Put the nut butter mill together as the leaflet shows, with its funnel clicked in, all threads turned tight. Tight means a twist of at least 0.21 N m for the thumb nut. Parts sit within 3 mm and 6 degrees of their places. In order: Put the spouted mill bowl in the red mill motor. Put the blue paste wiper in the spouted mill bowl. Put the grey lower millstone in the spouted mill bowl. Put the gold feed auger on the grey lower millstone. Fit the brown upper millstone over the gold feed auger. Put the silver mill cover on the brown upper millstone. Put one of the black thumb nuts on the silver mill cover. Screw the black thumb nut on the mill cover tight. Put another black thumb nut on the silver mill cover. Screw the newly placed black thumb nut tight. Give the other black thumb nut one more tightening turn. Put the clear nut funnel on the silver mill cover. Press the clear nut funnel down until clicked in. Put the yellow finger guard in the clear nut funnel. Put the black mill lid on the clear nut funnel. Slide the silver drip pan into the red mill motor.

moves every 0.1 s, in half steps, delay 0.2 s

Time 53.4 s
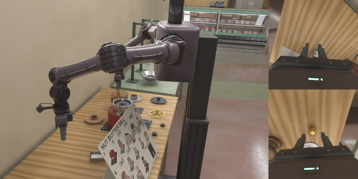C522 R475678701500600500519500598054e530559684 L424653485500600500481500598031e484551454

hold
hold
hold
R501518498
R501536498
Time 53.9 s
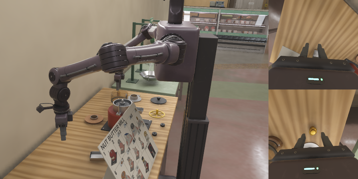C522 R475678701500600500519500598054e530559684 L424653485500600500481500598031e484551454

R502542500500502500500
R501540498
R503536497
R503526497
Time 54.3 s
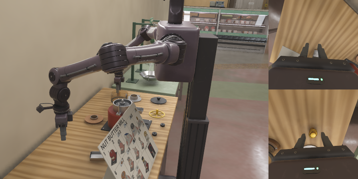C522 R475683701500600500519500598054e527562682 L424653485500600500481500598031e484551454

R501512498500500502500
R501502498
hold
hold
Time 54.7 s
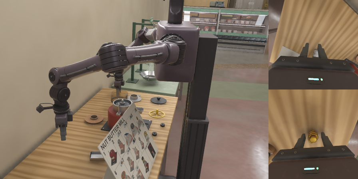C522 R475691700500600500520500598054e524566681 L424653485500600500481500598031e484551454

R501498498500500500460
R501498498500500500460
R502496500500500500460
R502496500
R502498500500500500460
R501498498500500500466
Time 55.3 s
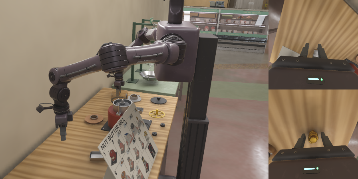C522 R475691700500600500520500598048e524566681 L424653485500600500481500598031e484551454

hold
hold
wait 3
R502464493500502500500
R504430483500506500500
